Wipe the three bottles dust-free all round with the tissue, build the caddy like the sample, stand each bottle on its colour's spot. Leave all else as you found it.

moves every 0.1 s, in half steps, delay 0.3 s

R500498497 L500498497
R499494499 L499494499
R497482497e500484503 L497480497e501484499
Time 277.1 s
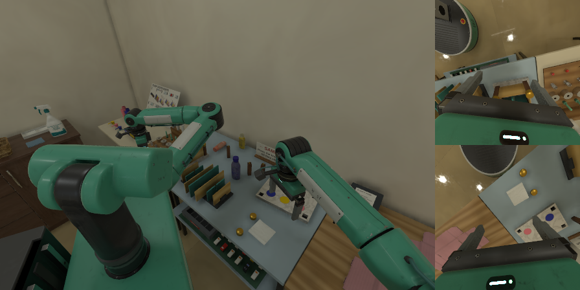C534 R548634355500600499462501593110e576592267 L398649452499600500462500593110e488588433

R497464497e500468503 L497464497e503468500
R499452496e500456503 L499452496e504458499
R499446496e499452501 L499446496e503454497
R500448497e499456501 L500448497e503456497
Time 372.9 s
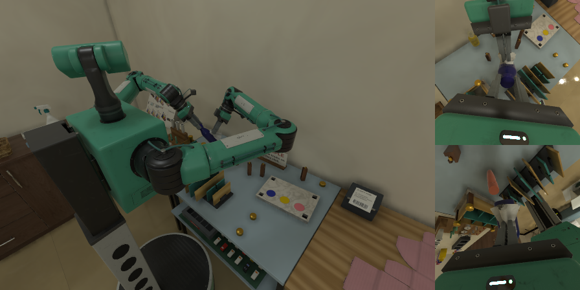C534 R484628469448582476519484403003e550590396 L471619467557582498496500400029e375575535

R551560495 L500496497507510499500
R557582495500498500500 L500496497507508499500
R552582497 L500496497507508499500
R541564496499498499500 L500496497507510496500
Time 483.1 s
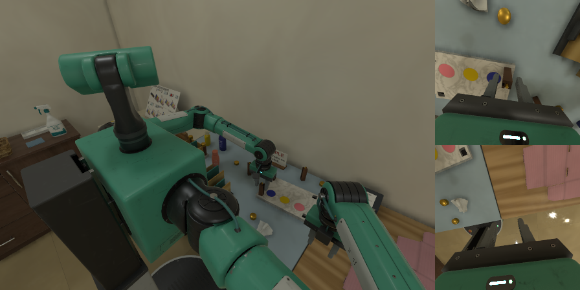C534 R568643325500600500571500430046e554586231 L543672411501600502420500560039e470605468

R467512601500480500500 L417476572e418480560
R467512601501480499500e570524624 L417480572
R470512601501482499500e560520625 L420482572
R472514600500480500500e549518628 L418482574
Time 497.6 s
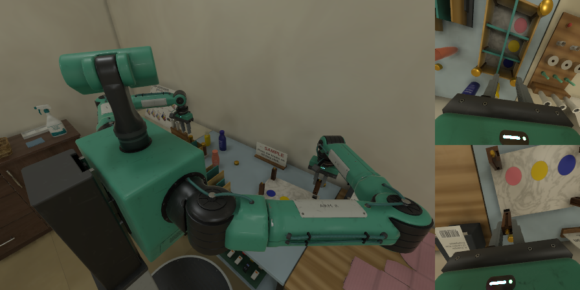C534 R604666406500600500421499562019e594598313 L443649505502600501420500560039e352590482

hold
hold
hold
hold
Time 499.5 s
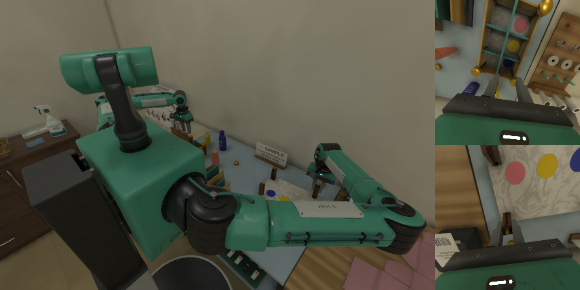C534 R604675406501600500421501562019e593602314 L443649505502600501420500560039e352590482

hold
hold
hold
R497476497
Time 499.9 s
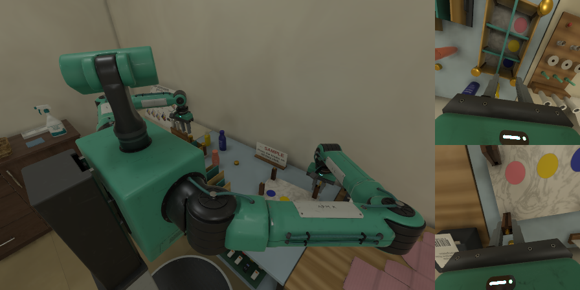C534 R604675406501600500421500562030e593602314 L443649505502600501420500560039e352590482

R496438499
R473430501
R432458505
R404486510500502500486
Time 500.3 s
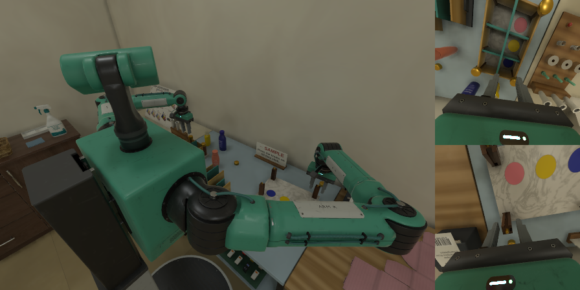C534 R604672406500600501421500562038e593601314 L443649505502600501420500560039e352590482

R392496512
R392500512499502501500e498500533
R391500511499502501500
R391498511500504500500
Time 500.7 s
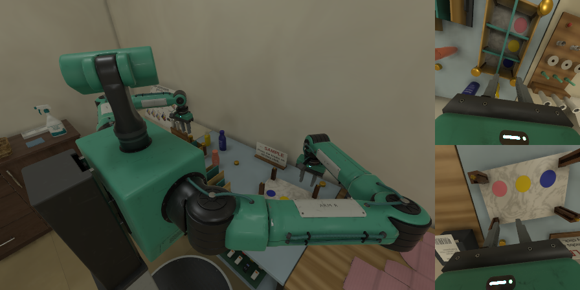C534 R588664408501600501422500562026e594598314 L443649505502600501420500560039e352590482

R391500511
R391500511500502503500
R391500511500502503500
R391498511
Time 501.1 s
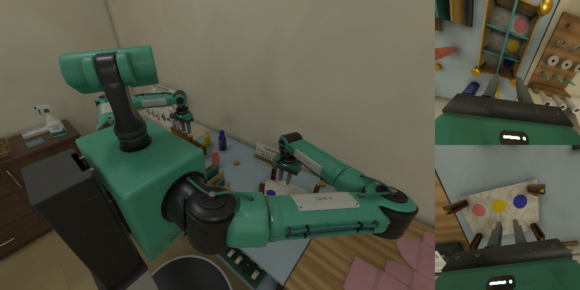C534 R564664411501600500423501564024e593599321 L443649505502600501420500560039e352590482

R391498511500502500500
R392500512e478506577
R392500512501502501500
R394498511500504503500
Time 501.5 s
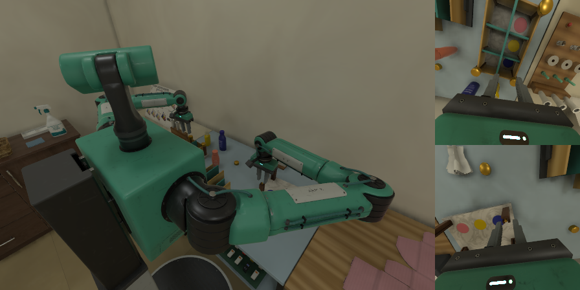C534 R540664414501600500424500565024e591601333 L443649505502600501420500560039e352590482

R392498510
R391498511
R391500511500502500500
R392500510
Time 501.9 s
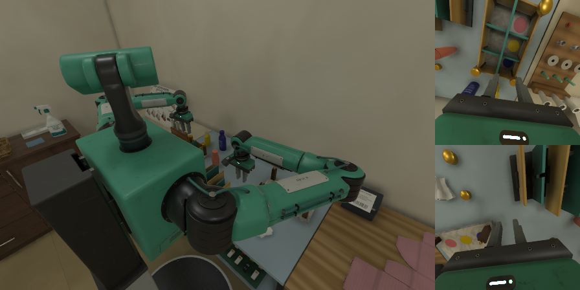C534 R516664417500600500426500567024e585603350 L443649505502600501420500560039e352591482

R392498510501502501500
R406502510501502501500
R433512506
R462514501
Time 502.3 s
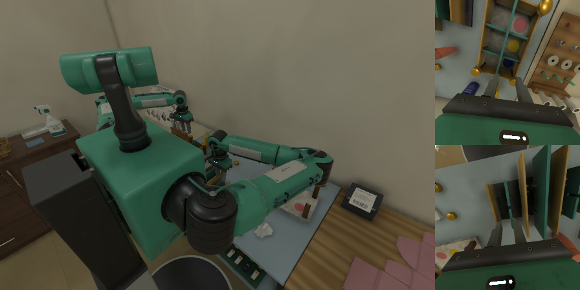C534 R492664419501600500427501568024e573606369 L443649505502600501420500560039e352591482

R484510498
R499506499
hold
R500498497500502500500
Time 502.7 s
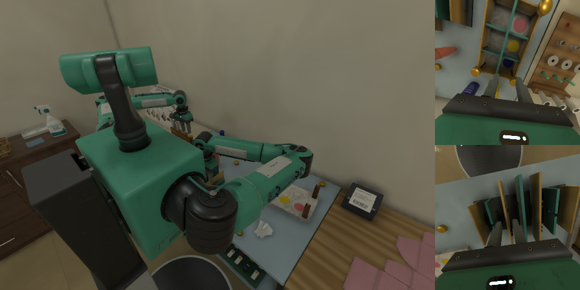C534 R479666421500600500427500568024e563609380 L443649505502600501420501560039e352591482

hold
hold
R500522494
R502544493
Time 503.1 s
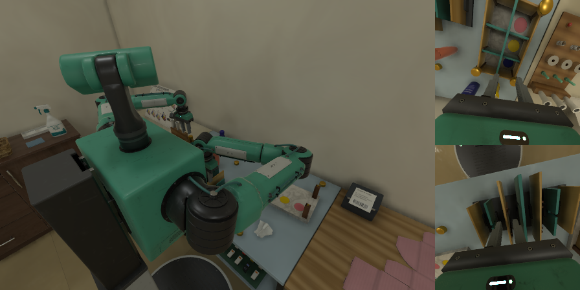C534 R479667421500600500428500569024e563610380 L443649505502600501420500560039e352591482

R502540493
R500526494
R499512496
R499504496
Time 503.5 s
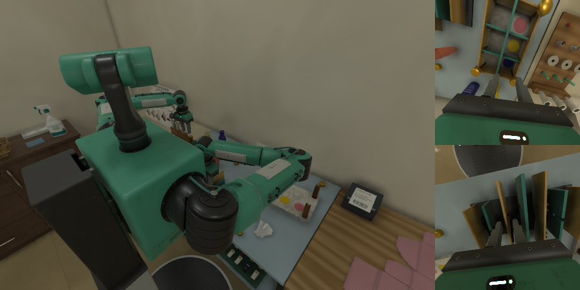C534 R479673420500600500428500569024e563612380 L443649505502600501420500560039e352591482

hold
hold
R500498497501498501476
hold
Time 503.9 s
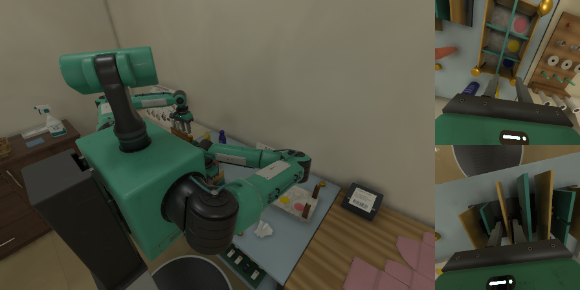C534 R479676420500600500428500569024e562614379 L443649505502600501420501560039e352591482

R500498497500500500500
hold
hold
hold
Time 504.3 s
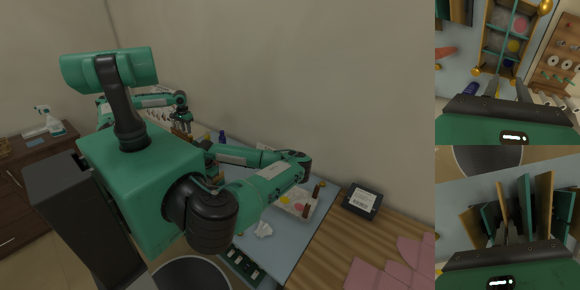C534 R479676420500600500427500568005e563614379 L443649505502600501420500560039e352591482

R500458497
R500418497
R500402497
R501406496500502500500
R516418493500508500500
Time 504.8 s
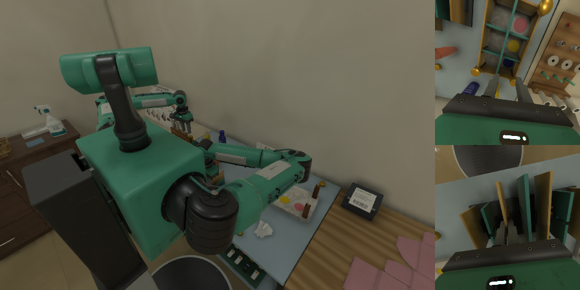C534 R479673420500600500427500569005e563613379 L443649505502600501420500560039e352591482

R536438488500518500500
R565466478500534500500
R591488473500546500500
R601498469500550500500
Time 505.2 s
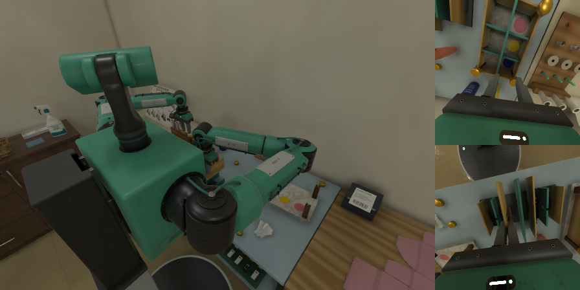C534 R480653420500600500429500571005e565601380 L443649505502600501420501560039e352591482

R602500468500552500500
R601500469500554500500
R599498470500552500500
R599498470500552500500
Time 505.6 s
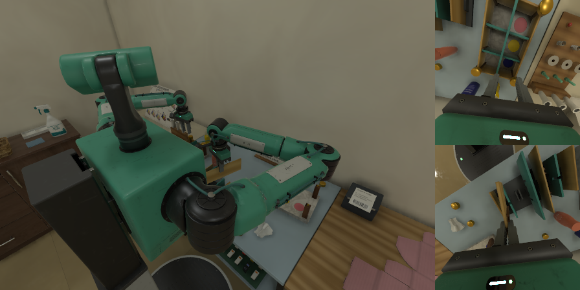C534 R498648415500600500455499589005e577599365 L443649505502600501420500560039e352591482

R602498470499552499500
R602500470499552499500
R599500470500552500500
R601498469500552500500
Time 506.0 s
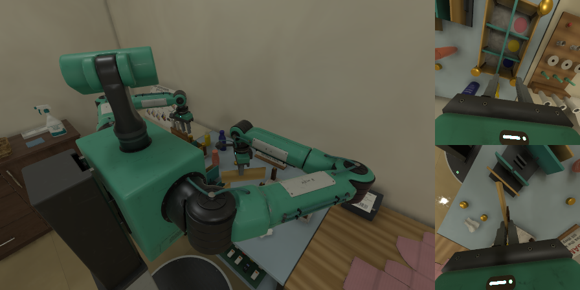C534 R520648409499600501494499600005e588600343 L443649505502600501420501560039e352591482

R598498469500550500500
R592498472500548500500
R580500476500542500500
R551508484500526497500
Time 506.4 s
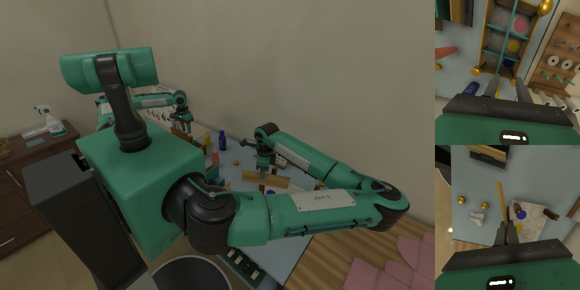C534 R543649403499600500533500594005e593599323 L443649505502600501420501560039e352591482

R523516492500512497500
R507516496
R500512497
R499508499
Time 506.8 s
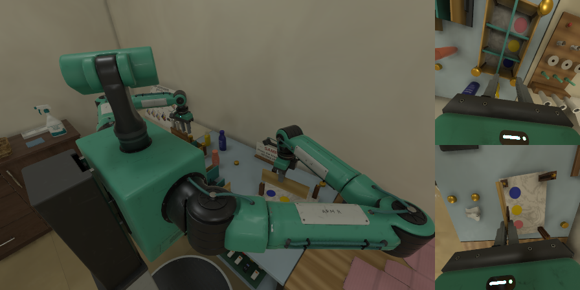C534 R560650398500600500560500580005e593599311 L443649505502600501420500560039e352591482

hold
hold
hold
hold
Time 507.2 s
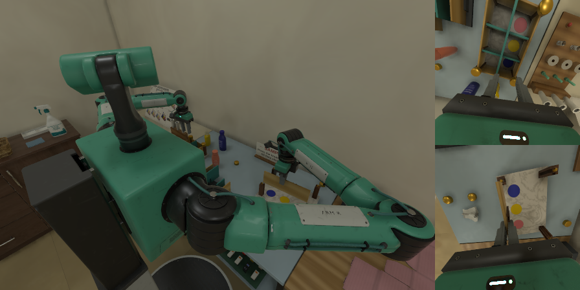C534 R561653398500600500561500579005e593601310 L443649505502600501420500560039e352591482

R501508499
R503518497499500501500
R503520497
R500518497
R500518497
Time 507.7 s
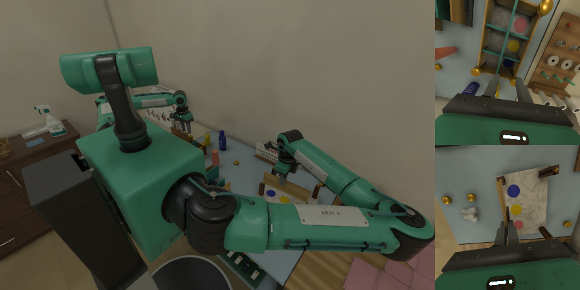C534 R561654398500600500561500579005e593601310 L443649505502600501420500560039e352591482

R500516497
R499508499
hold
hold
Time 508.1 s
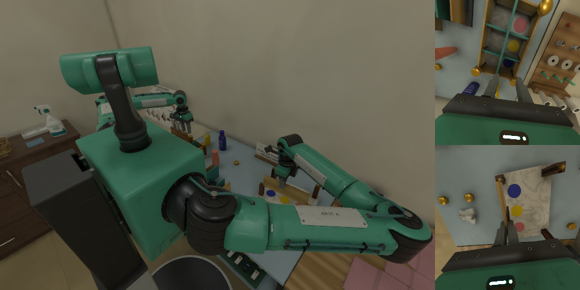C534 R561659398499600499561501579005e593603310 L443649505502600501420500560039e352591482

R500498497
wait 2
R500540497
R500578497e496528501
R500572497
R499544499
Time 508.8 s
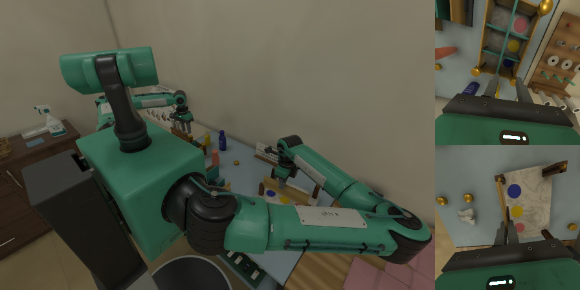C534 R561660398499600499561501579005e593604310 L443649505502600501420500560039e352591482

R497520497
hold
hold
hold
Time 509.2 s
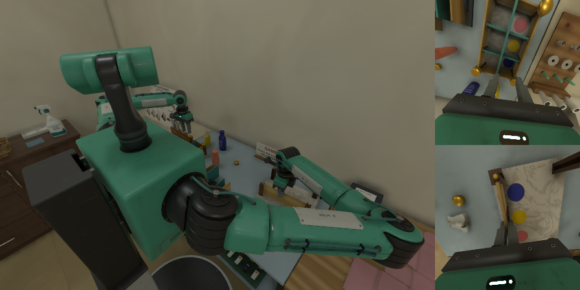C534 R561674398499600499561501579005e592609310 L443649505502600501420500560039e352590482

R500502497500500500519
hold
hold
hold
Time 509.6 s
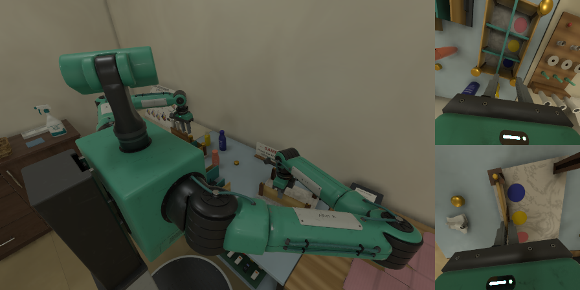C534 R561674398500600500561501579005e592609310 L443649505502600501420500560039e352590482

R497490497
R492462500500496500500
R482438501500488500500
R448452506500466500500
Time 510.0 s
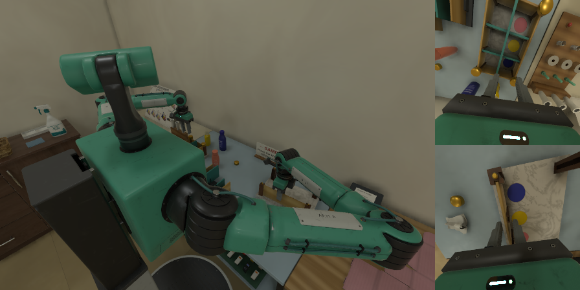C534 R561675398500600499561501579024e592609310 L443649505502600501420500560039e352591482

R412480513500444500500
R396496517500434500500
R394498517501432501500
R395498515501434501500e487502579
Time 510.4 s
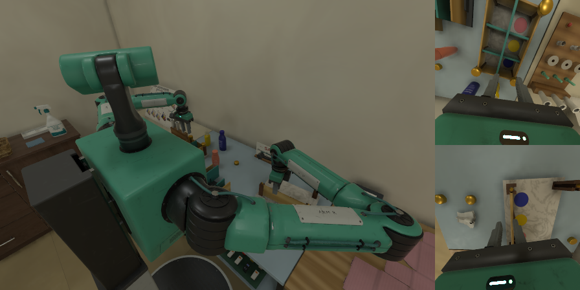C534 R553665399500600500546500589024e593606313 L443649505502600501420500560039e352590482

R397498514500434500500
R395498515500432500500
R395498515500432500500
R397498514501432501500
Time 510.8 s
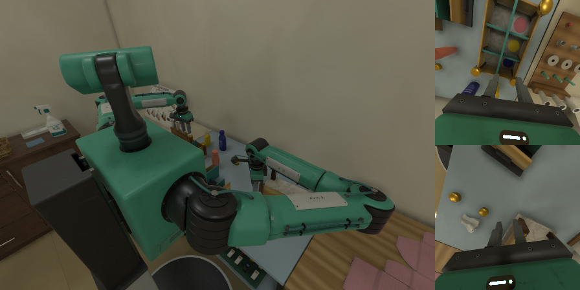C534 R530665403500600500496500600024e591607329 L443649505502600501420500560039e352590482

R399500514501436501500
R416502511500448500500
R440504508500462500500
R470506501501480501500
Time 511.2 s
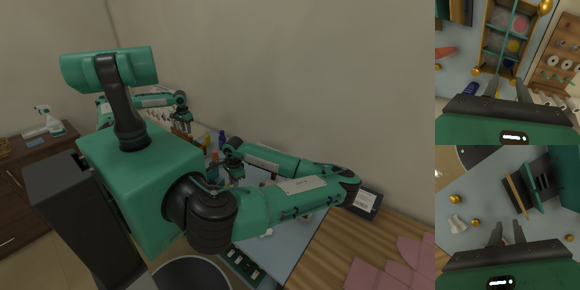C534 R507665407500600500446500584024e584608350 L443649505502600501420500560039e352590482

R493506498501494501500
hold
R500500497
hold
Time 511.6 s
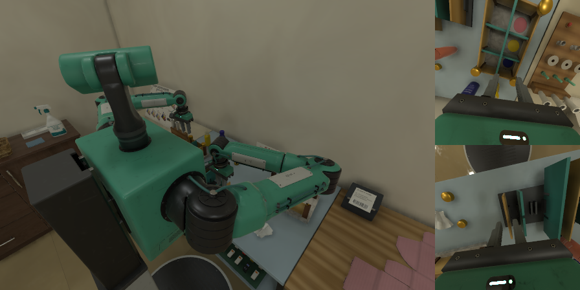C534 R496666409500600500427500569024e577609362 L443649505502600501420501560039e352590482

hold
R500524497
R500548497
R499542499500498500500
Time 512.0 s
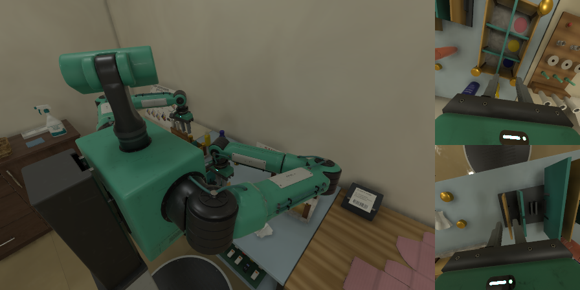C534 R496666409500600500428500569024e577610362 L443649505502600501420501560039e352590482

R499526499
R497512497
R500504497
hold
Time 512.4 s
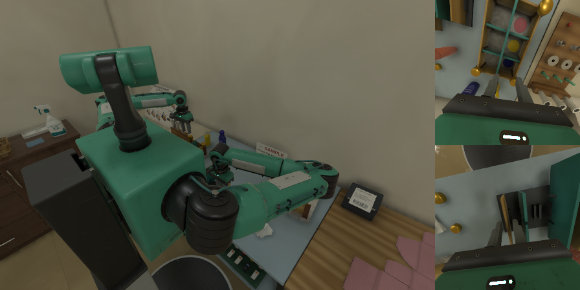C534 R496674409500600500427500568024e576614362 L443649505502600501420500560039e352590482

hold
R500498497501500499476
hold
R500498497500500500500
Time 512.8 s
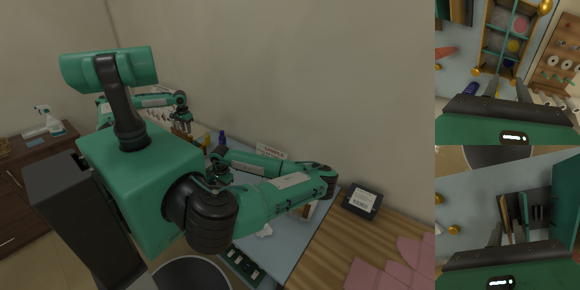C534 R495676409500600500427500568024e576615361 L443649505502600501420500560039e352590482

hold
hold
hold
hold
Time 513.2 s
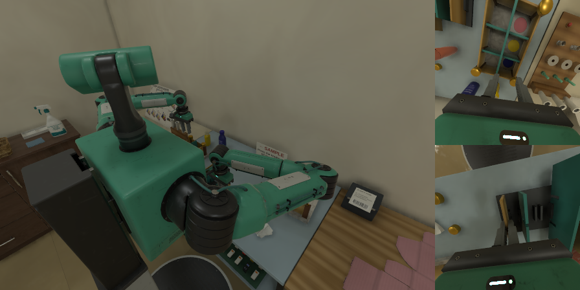C534 R495676409500600500427500568005e576615362 L443649505502600501420501560039e352590482

R500458497
R500416497
R497400497
R501406496
R518420493
R541440491
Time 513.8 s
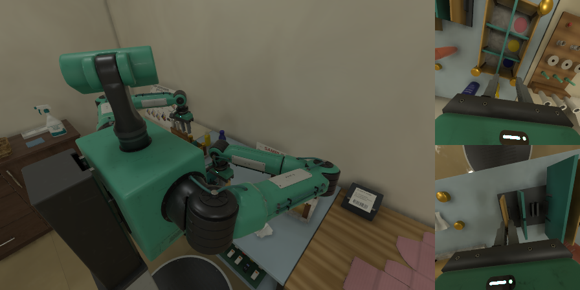C534 R496667409500600500427500568005e577610362 L443649505502600501420500560039e352590482

R571468484500498500500
R595490480
R605498479500498500500
R606498480500496500500
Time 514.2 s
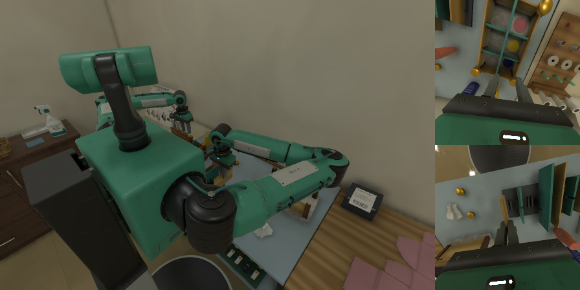C534 R500649408500600500427500568005e580600360 L443649505502600501420501560039e352590482

R606498480
R605498479500498497500
R605500479500498497500
R606500480
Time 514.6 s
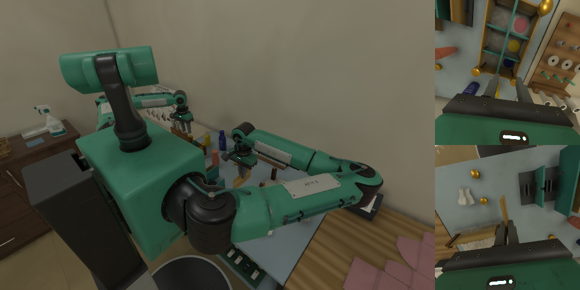C534 R522648404499600500425499567005e589598339 L443649505502600501420500560039e352590482

R606498480500498500500e507488429
R605498479500496500500
R604498480501496499500
R604498480
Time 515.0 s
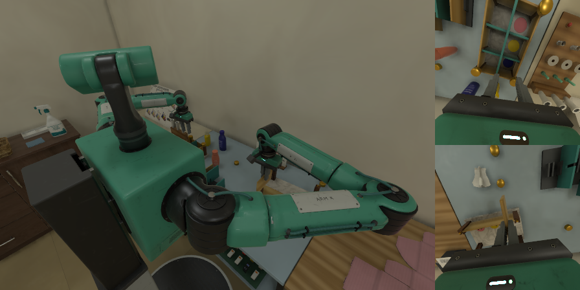C534 R545648400500600500424500565005e593597320 L443649505502600501420501560039e352590482

R605498479501498499500
R605498479
R596498482499498499500
R582500484499498499500
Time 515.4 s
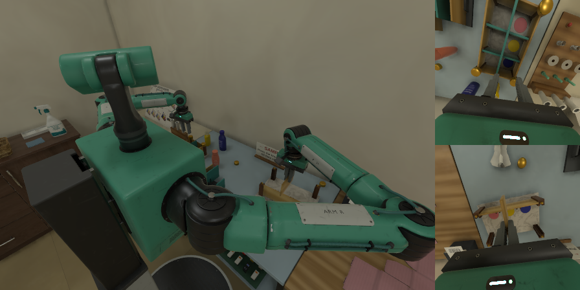C534 R569648397500600500423499563005e594595306 L443649505502600501420500560039e352590482

R557508490
R527516493501498499500
R509516497
R501512499
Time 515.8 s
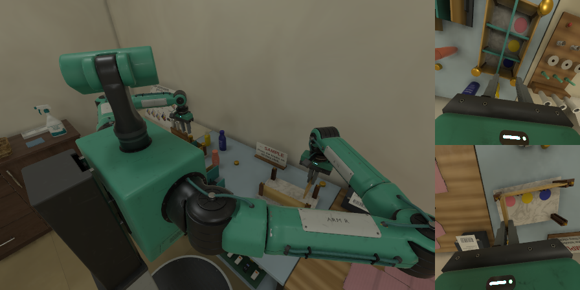C534 R590649393499600500422500562005e593595299 L443649505502600501420500560039e352590482

R499508499
hold
hold
hold
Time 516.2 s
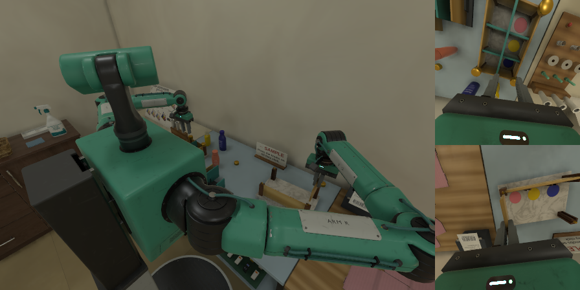C534 R594652393500600500421500561005e593596298 L443649505502600501420500560039e352590482

hold
R500510500
R500520500497500500500e501502510
R501522499e501500510
R500518500
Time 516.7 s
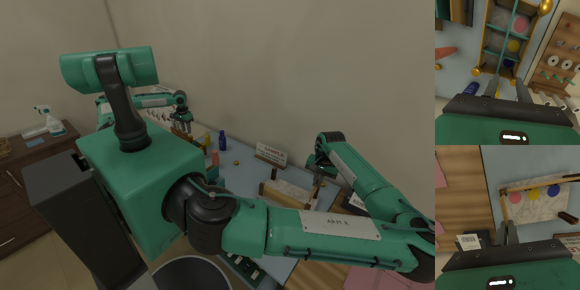C534 R594653393500600500421500562005e593597298 L443649505502600501420500560039e352590482

R499518499
R500516497
hold
hold
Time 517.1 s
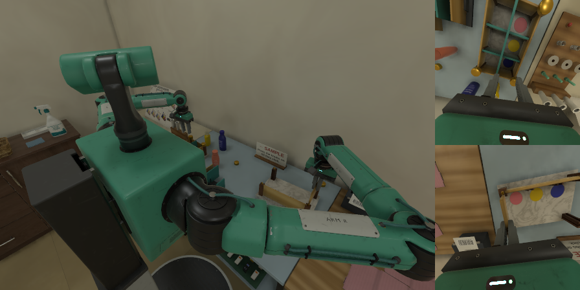C534 R594658393500600499421501562005e593597299 L443649505502600501420500560039e352590482

hold
R497540497
R497578497
R500574497
